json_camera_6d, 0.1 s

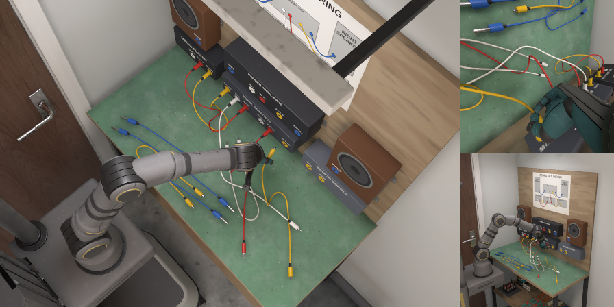R 109 16 1588, 74 21 64, -53 -41 74, 0, tips 14 30 91, 16 42 92, 6 38 52. Base. Camera 1593, 0 -39 -92
{"arm": {"position": [0.109, 0.016, 1.588], "rotation": [-0.416, 0.890, 0.188, -0.534, -0.407, 0.741], "gripper": 0.000, "thumb": [0.014, 0.030, 0.091], "index": [0.016, 0.042, 0.092], "middle": [0.006, 0.038, 0.052]}, "base": [0.000, 0.000, 0.000]}

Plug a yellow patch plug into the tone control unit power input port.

{"arm": {"position": [0.116, 0.008, 1.594], "rotation": [-0.414, 0.891, 0.188, -0.537, -0.406, 0.739], "gripper": 0.000, "thumb": [0.015, 0.040, 0.086], "index": [0.018, 0.033, 0.085], "middle": [0.006, 0.038, 0.052]}, "base": [0.000, 0.000, 0.000]}
